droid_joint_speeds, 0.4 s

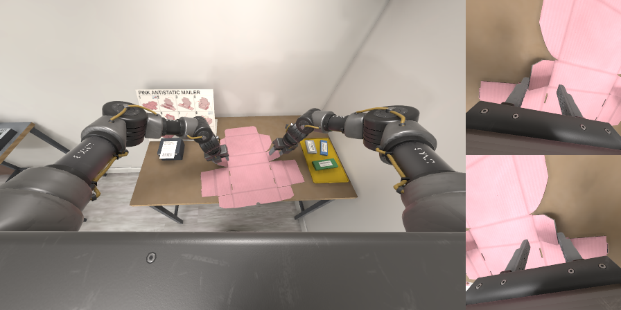R joints 73 28 -113 67 -42 4 -56, 592 -238 64, 10 24 -97, 15 -96 -22, 56. L joints 73 10 -115 76 -45 -14 -17, 547 62 63, 17 -19 -97, 15 -96 21, 57. Torso joints 898. Base. Head 0 57. Camera 118 0 780, 54 0 -84, 0 -100 0

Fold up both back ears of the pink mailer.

[-0.02, -0.14, 0.07, 0.01, -0.03, -0.04, 0.12, 0.71, 0.00, -0.26, 0.00, -0.32, 0.01, 0.17, 0.03, 0.70, -0.002, 0.000, 0.000, 0.000, 0.00, 0.00]
